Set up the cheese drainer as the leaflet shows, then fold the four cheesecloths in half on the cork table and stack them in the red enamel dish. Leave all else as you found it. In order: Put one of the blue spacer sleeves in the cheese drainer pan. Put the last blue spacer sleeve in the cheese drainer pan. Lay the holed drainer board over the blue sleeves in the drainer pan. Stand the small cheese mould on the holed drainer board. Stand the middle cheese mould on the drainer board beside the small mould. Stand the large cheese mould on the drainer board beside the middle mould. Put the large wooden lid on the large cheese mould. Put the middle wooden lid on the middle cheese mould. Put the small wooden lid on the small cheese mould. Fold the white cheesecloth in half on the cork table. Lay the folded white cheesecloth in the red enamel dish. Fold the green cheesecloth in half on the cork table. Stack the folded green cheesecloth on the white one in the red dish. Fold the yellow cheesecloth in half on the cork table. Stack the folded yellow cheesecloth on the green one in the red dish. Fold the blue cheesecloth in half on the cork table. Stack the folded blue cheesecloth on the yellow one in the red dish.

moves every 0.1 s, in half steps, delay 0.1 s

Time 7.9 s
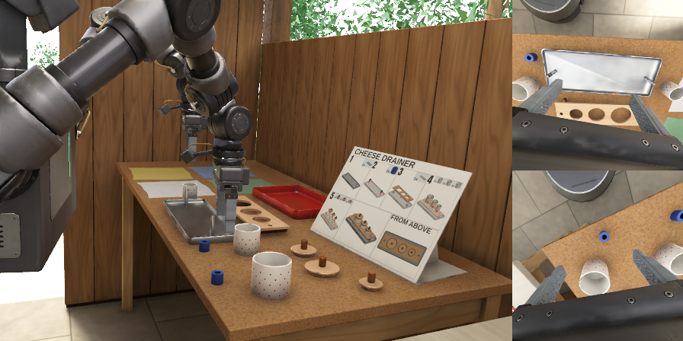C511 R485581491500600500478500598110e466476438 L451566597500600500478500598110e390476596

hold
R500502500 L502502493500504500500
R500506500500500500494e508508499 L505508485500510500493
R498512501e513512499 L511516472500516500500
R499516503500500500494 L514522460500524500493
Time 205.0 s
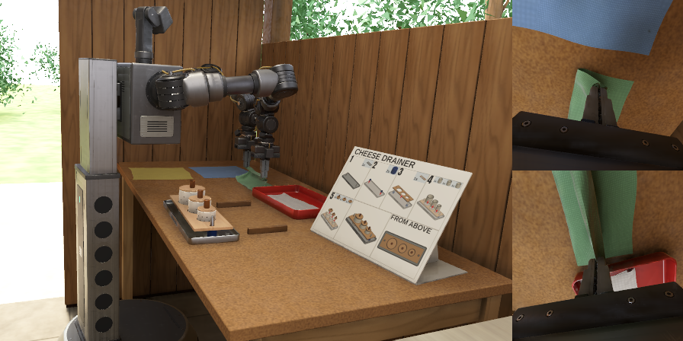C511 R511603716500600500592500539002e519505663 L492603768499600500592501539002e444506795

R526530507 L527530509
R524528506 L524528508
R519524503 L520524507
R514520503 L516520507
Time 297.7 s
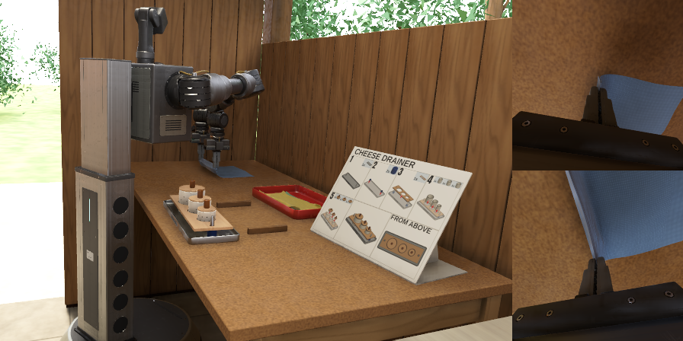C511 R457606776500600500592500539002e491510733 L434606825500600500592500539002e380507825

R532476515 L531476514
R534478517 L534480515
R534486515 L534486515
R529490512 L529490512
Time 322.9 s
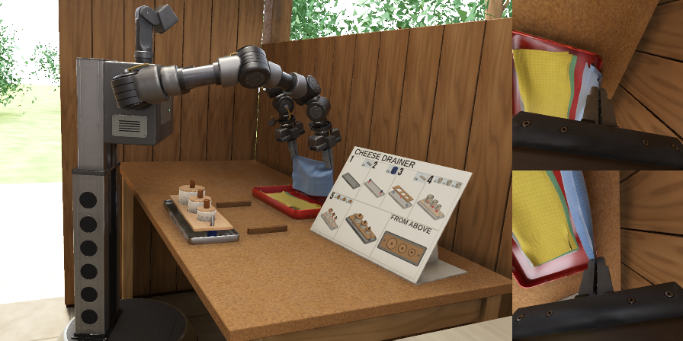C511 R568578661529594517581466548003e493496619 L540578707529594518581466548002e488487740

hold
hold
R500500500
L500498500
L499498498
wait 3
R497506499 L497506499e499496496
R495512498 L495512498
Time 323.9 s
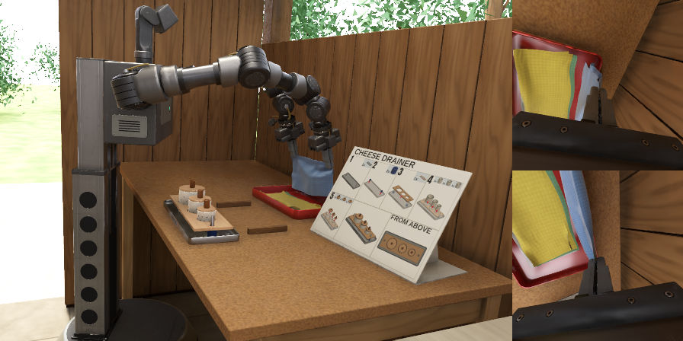C511 R568578661529594517581466548003e493496619 L540578707529594517581466548002e488487740

R489520494501500502500 L490518495498500501500
R486524491499500503500 L486524491499500503500
R482526488497500503500 L480528488498500505500
R478526487498500505500 L477528485498500505500
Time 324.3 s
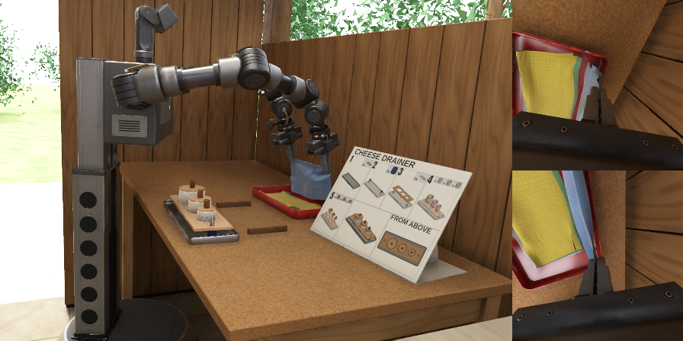C511 R565582660528595517581467549003e494497617 L538582706528595517581467549002e489488740

R474526484496502506500 L474526484496500506500
R472526483496502506500 L472526483496500506500
R472526483496500506500 L472526483496500506500
R472526483497500508500 L473526485496502506500
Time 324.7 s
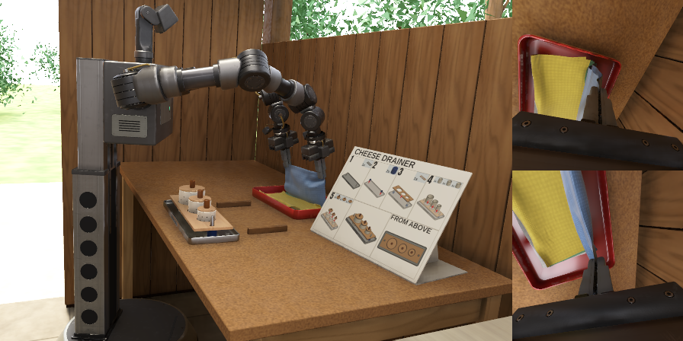C511 R560588656524596514583472549003e494498614 L532588703524596514582472550002e490491739

R474526484497500508500 L473526485496500506500
R473526485496500506500 L473526485496500506500
R473528485496500506500 L473526485497500508500
R473528485496500506500 L474526484497500508500
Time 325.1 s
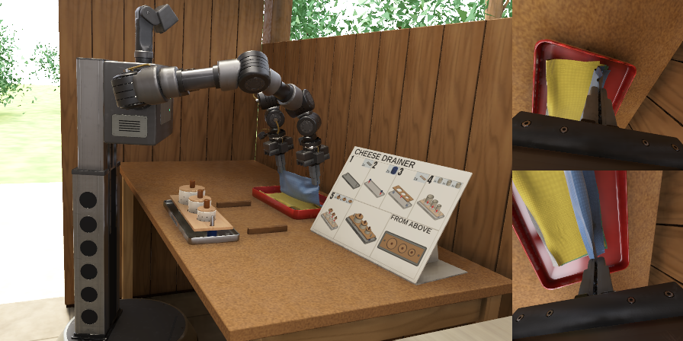C511 R555593653520597512584477550003e494499611 L527593699520597512583477550002e491495740

R474528484497500508500 L474528484496500506500
R474526484497500508500e501514487 L474528484496500506500
R474526484496500506500e503524480 L473528485496500506500
R473526485496500506500e502520482 L473526485496500506500
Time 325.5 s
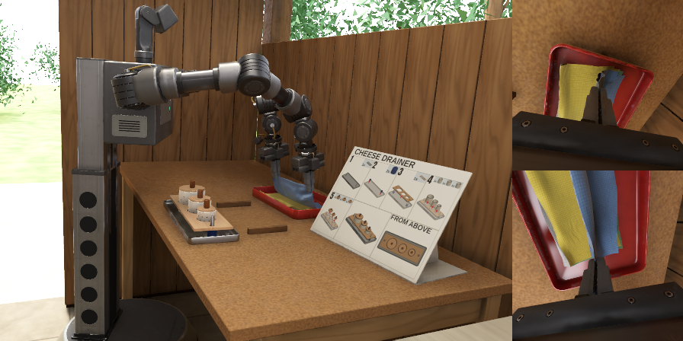C511 R550598650516598510585482550003e495502609 L522598697516598510584481551002e492499739

R472526483496500506500 L472526483496500506500e502514495
R472524483496500506500 L472526483496500506500
R473524485496500506500 L473524485498500505500
R473526485498500505500 L473524485498500505500
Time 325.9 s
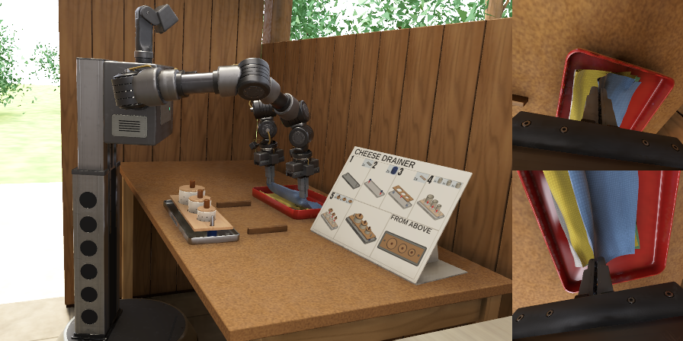C511 R544604647511599507585487551003e495505606 L516604693512599507585487551002e493503738

R475522486498500505500 L475522486498502505500
R480518486498500505500 L480518488498500505500
R486512491 L486512491497500503500
R489508494499500503500 L489508494
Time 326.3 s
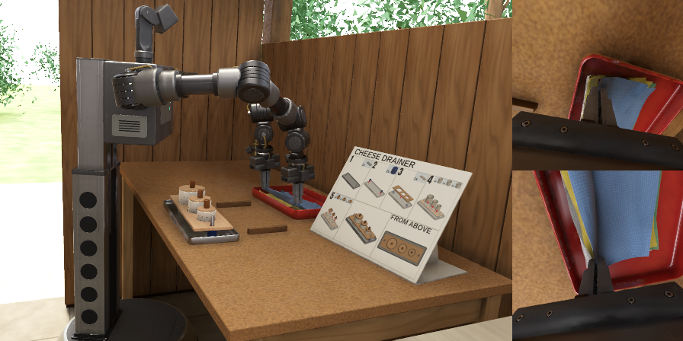C511 R539609644508600505586491551003e495507604 L512609690508600505585490551002e493506737

R495504498
R497502499 L497502499
hold
hold
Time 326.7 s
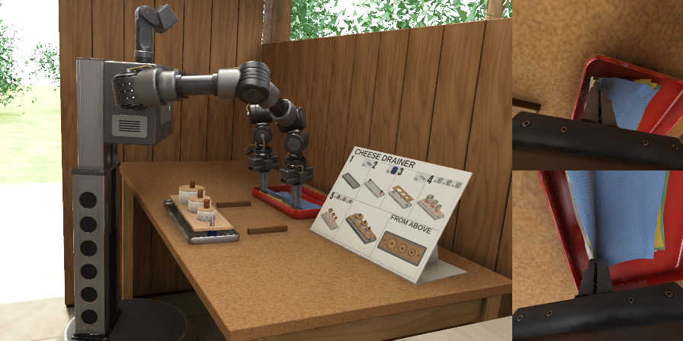C511 R538610643507600505586491551003e495507603 L511609690508600505585491551002e493507737

hold
R498500501500500500512 L498502501501500502512
R497502499500500500516 L497502499501500502516
L497502499500500500500
R497502499500500500509 L497500497
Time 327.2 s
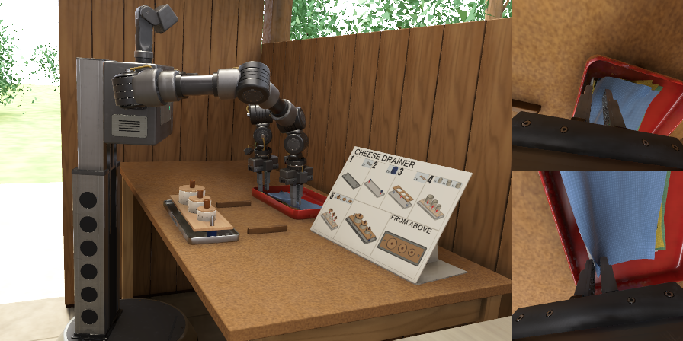C511 R538610643507600505586491551018e495507603 L510610689507600505586491551018e493508736

R495498498 L497498497
R495494498500500500504 L497496499500500500506
R497488499 L497488499
R500482500500500500506 L497482499500500500506
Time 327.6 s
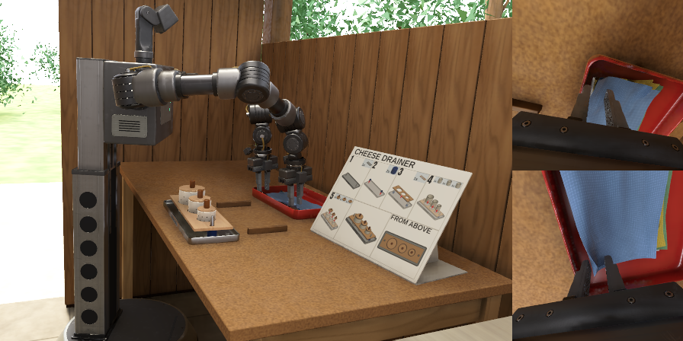C511 R537609643507600505586491551024e495507602 L510610689508600505585491551024e493508736

R500474500 L497474499
R500468500500500500506 L498468501500500500506
R501458502 L503456501
R503448503 L505448502e493458509
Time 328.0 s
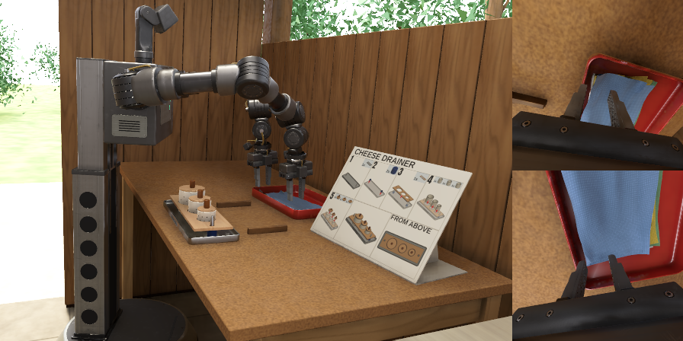C511 R537604643507600505586491551036e494504602 L510604689508600505585491551036e493504737

R503440503 L503440503e490452508
R503436501 L501438504e490452506
R503438501 L503438501
R500442500500500500503 L501442502500500500503
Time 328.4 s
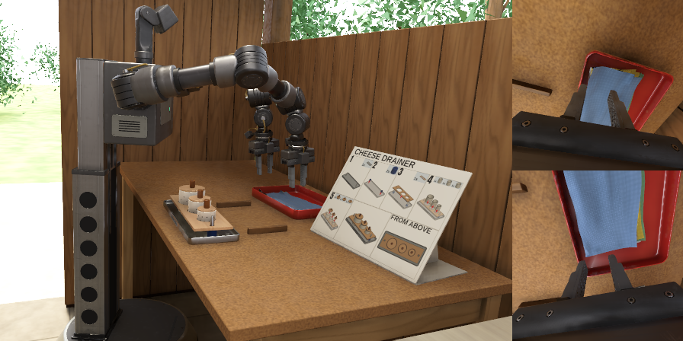C511 R538592643507600505586491551036e493496601 L510592689508600505585491551036e491495739

R500454500 L500454500
R500464500 L500464500
R500478500 L500476500
R500486500 L500486500
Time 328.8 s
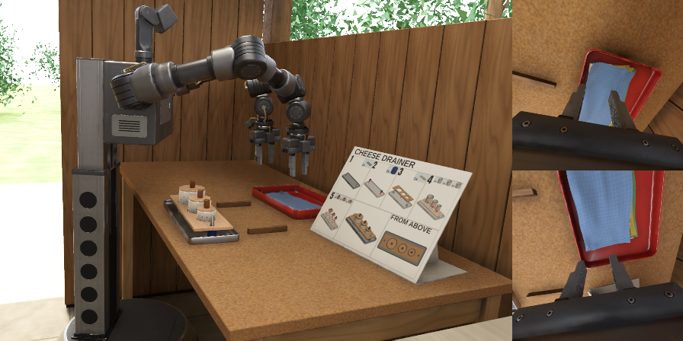C511 R538583643507600505586491551039e491489601 L510583689508600504585491551039e489489740

hold
hold
hold
R504506505500500500495 L505506502500500500495
R507516508500500500487 L509516507500500500487
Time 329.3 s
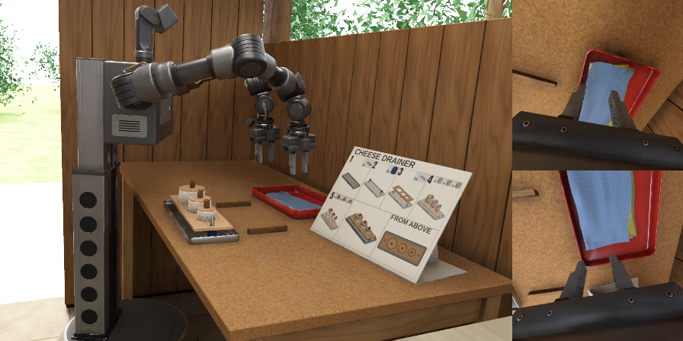C511 R538582643507600505586491551039e490488601 L510582689508600505585491551039e489488740

R513526512 L518526512
R519534516499500498488 L523534515500500500490
R523542519 L528540517
R525546520501500497492 L529544519501500497492
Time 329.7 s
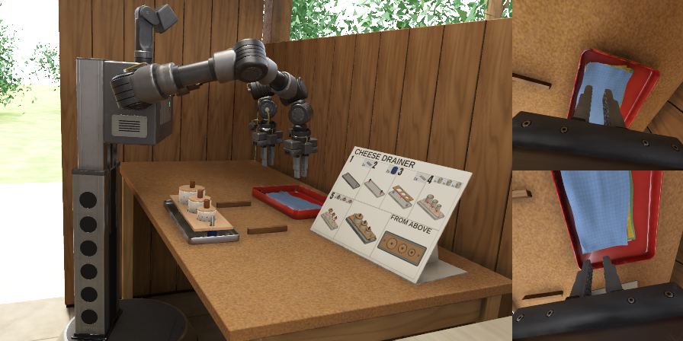C511 R541586645507600505586491551016e492492604 L514586691508600505585491551016e490491741

R525546520 L529546519e507528502
R523546521501500497495 L528546517501500497495e507528495
R522548517 L526548516
R518550514 L522550513
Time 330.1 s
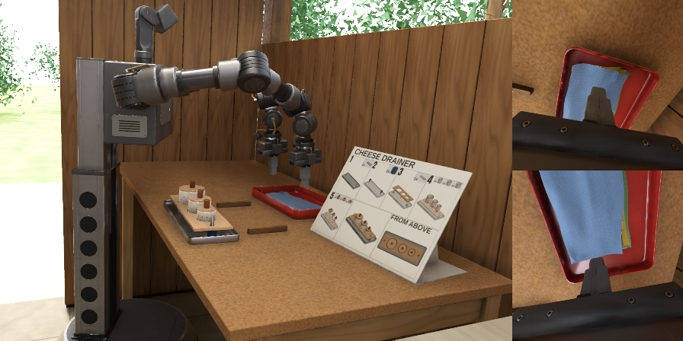C511 R546596650508600505585490551000e495500611 L520596695509599505585490551000e492497741

R513546512 L517548511
R510538509 L511540506
R507528506 L508528503
R503520503 L503520503
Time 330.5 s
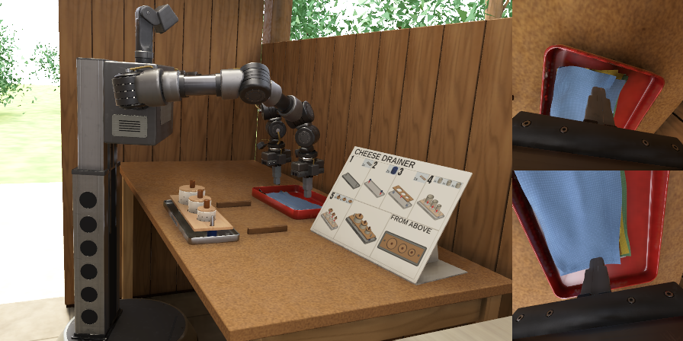C511 R549605652509599505586490551000e496508616 L523605697509599505585490551000e493505740

R501510502 L501510502
L500504500
hold
hold
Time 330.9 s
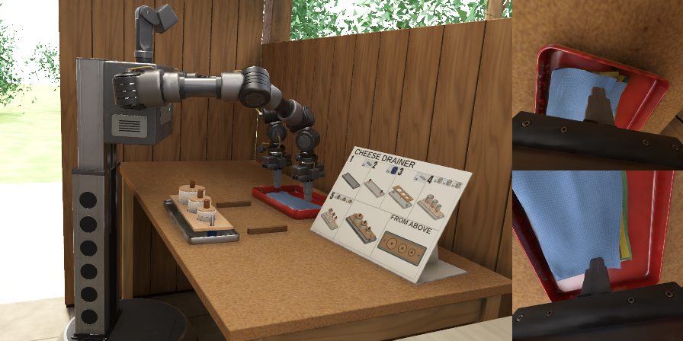C511 R549608653509599505585490551000e496511618 L524608698509599506585489551000e493507740

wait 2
R500510500 L497510499
R500520500 L497518499
R498524501 L495524498
R499522498 L497520497
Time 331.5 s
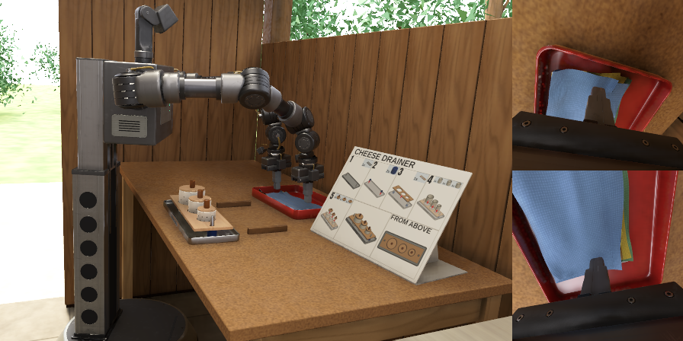C511 R549610653509599505586490551000e496512618 L524610697509599506585489551000e493509740

R499516498 L497518499
R500512500 L500514500
R499510503 L500510500
hold
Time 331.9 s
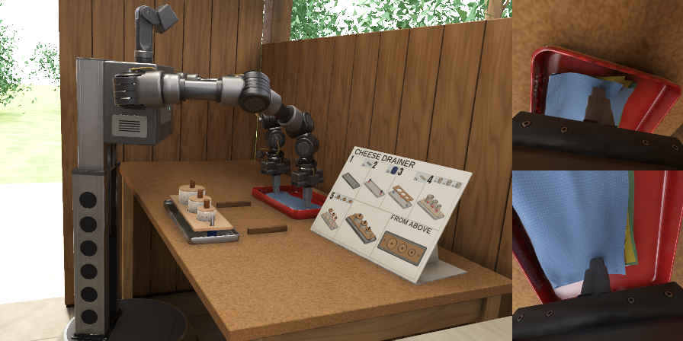C511 R549614652509599505586490551000e496515618 L523614697509599506585489551000e494511739

R503502501 L503502503
L506500504
R503500501 L506500504
R503500503 L508500503
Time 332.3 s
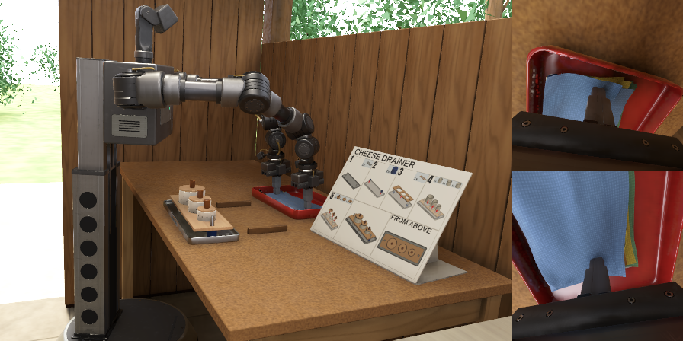C511 R550615653509599505586490551000e496516619 L524615698509599506585489551000e494512739

R503500503 L509500505
R503500501 L506500504
R502500499
hold
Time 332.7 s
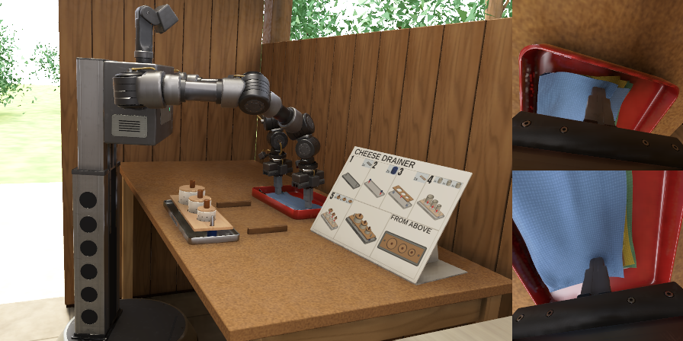C511 R550615653509599505585490551000e496516620 L525615698509599505585489551000e494512740

L500498500
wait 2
L500502500
R500502500 L500504500
R500504500 L500504500
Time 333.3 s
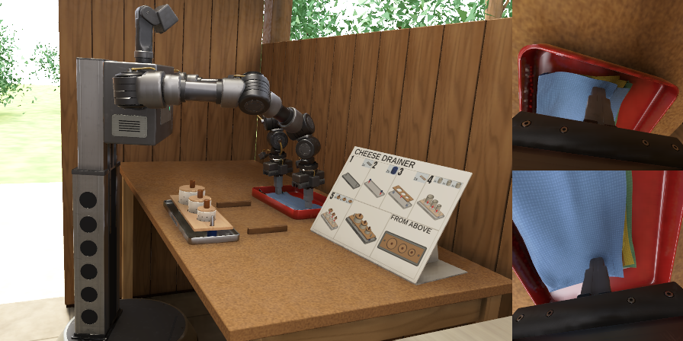C511 R550615653509599505585490551000e496516620 L526615698509599505585489551000e494512740

R501504502 L501502502
L503502503
R503500501
R503500503 L506500504
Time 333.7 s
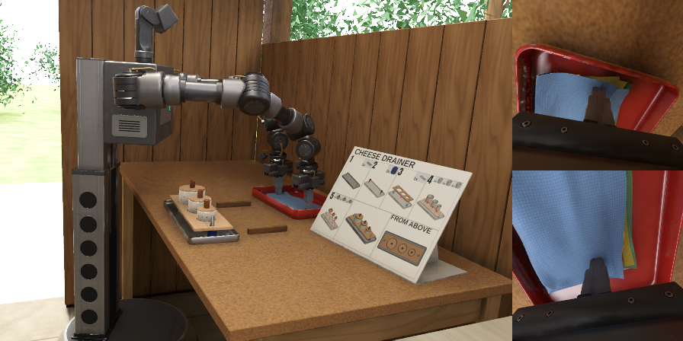C511 R551615653509599505585490551000e496517620 L526615699509599506585489551000e494513740

R503500503 L508500503
R503500503 L509500505
R503500503 L506500504
Le499492498
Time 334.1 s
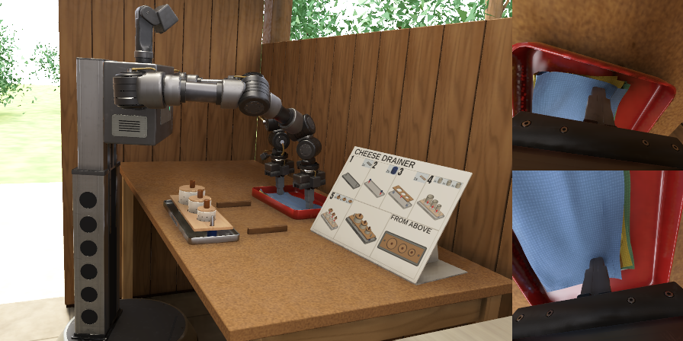C511 R551615654509599505585490551000e496517622 L527615699509599505585489551000e494513740

hold
hold
hold
hold
R503500501 L503500501
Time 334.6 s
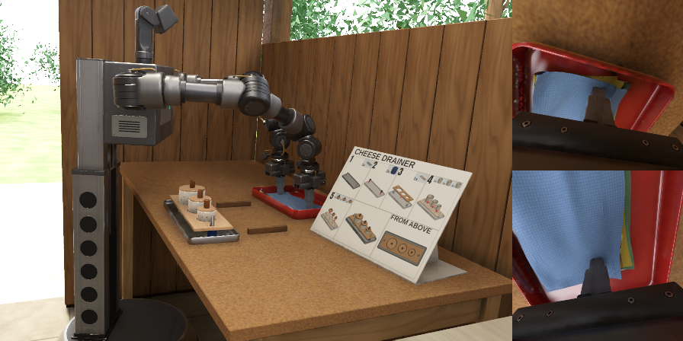C511 R552615654509599505585490551000e496518622 L528615700509599505585489551000e494512739

L503500503
R503500501 L503500503
L506498504
R503500501 L506498504
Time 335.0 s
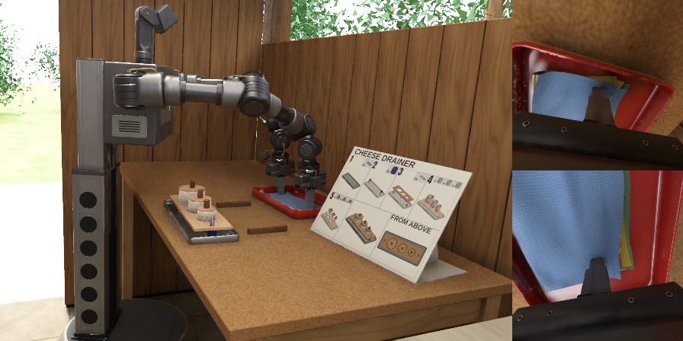C511 R552615654509599505586490551000e496518623 L528615700509599505585489551000e494512739

R503500501 L506500504
L505500502
R501500502
hold
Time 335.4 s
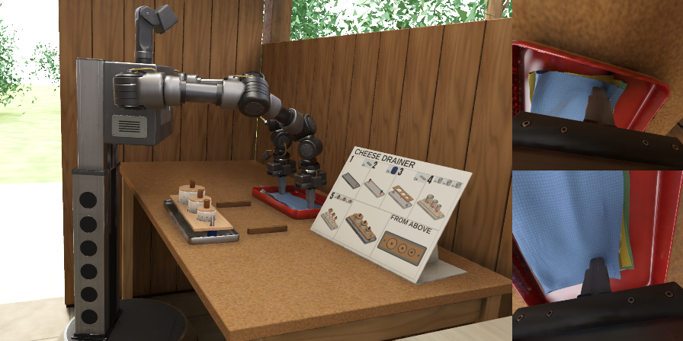C511 R553615654509599505586490551000e496518623 L530615701509599505585489551000e494512740

L500500500
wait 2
R500490500 L500490500
R500478500500500500510 L498478501500500500510
R499464498500500500507 L497462499500500500507
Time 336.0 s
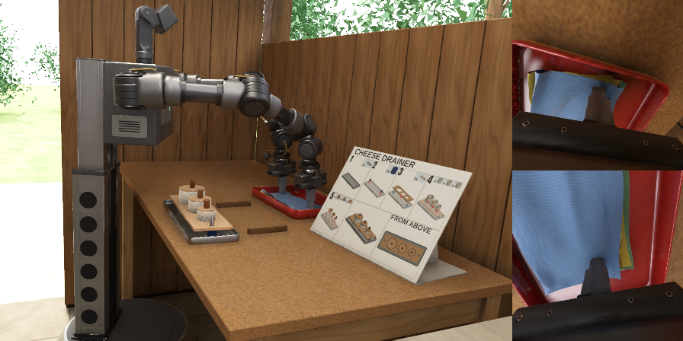C511 R553615655509599505585490551000e496518623 L530615701509599505585489551000e494512740

R497456497500500500518 L495454498500500500520
R493446494 L489446494
R487444490501500502524 L481442490499500503539
R485442489499500503500 L480440486
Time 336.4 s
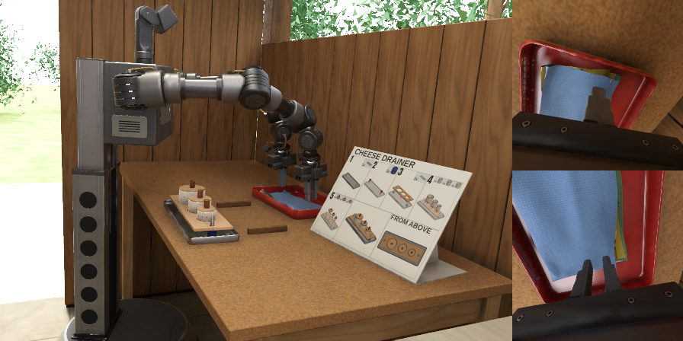C511 R552606654509599505585489551018e496511621 L529606700509599505585489551000e493506741

R484442487499500503519 L477442485499500503540e492454501
R482444486 L472444483501500502540
R477446481501500502511 L467446481501500502540
R472452477 L463454478
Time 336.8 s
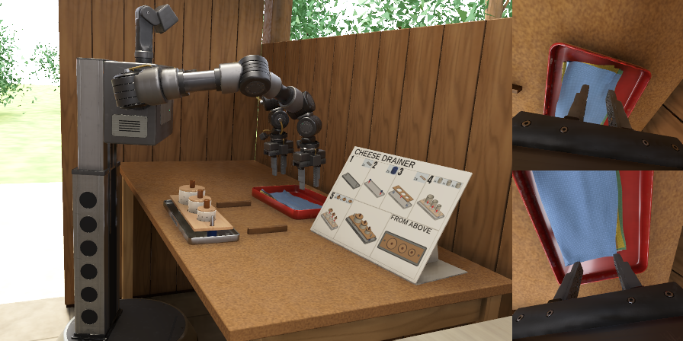C511 R549596652508600505586491551051e495501615 L525595698508600505585491551029e491496742

R469454476498500501506 L461458477500500500516
R470462479 L463464478
R476468482 L469472482500500500503
R482476486 L477478485
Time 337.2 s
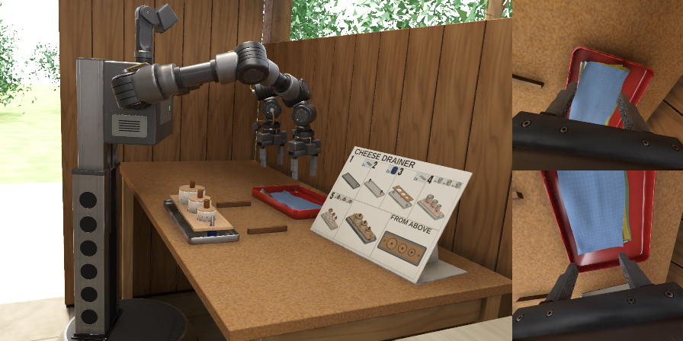C511 R543585647508600504586491551068e492492607 L516585693508600505585491551067e490490741

R487484490 L484484491
R493492494 L490492495
R497496499501500502503
L500500500
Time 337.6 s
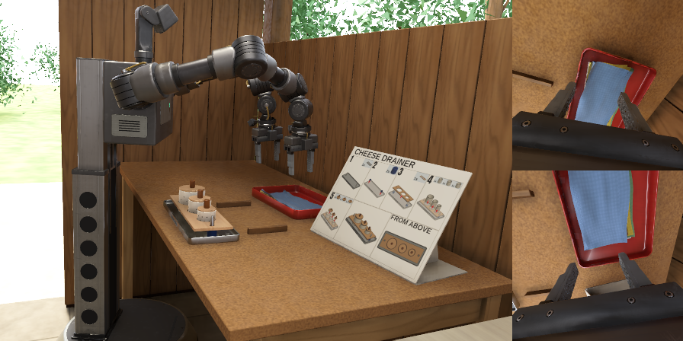C511 R540582644508600504586491551068e491489603 L512581691508600505585491551070e489488741

R500500500500500500500
hold
hold
R500500500
hold
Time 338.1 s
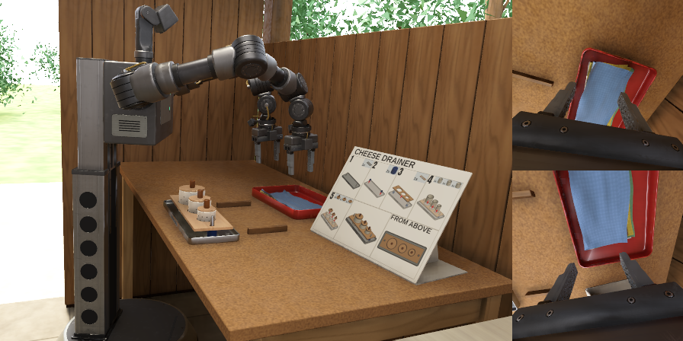C511 R540582644507600504586491551071e491489603 L512581691508600505585491551070e489488740

hold
B497500503
B489500513
B477499527
R493494505 L493496505 B465499541
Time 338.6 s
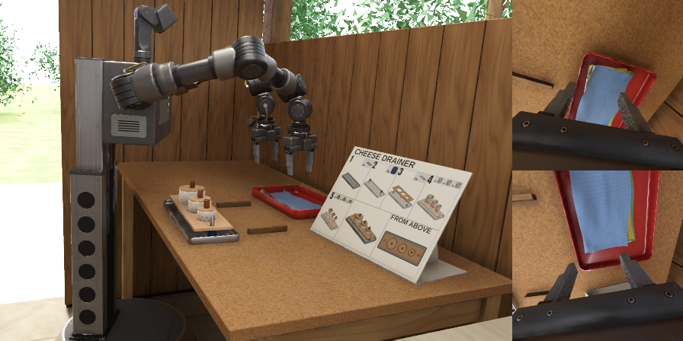C511 R539582648507600505584492553071e490489605 L510582693507600505584491553070e486488742

R490492508 B455498552
B447497562
R496498501 L496498501 B441496569
B439496571
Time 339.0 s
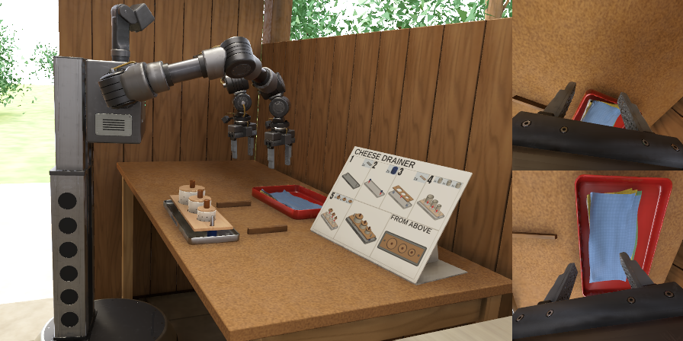C511 R520582674506600506574492567071e481489621 L484582714507600506574491567070e456488756

B438496571
B439496569
B445497563
R502500499 B451497556
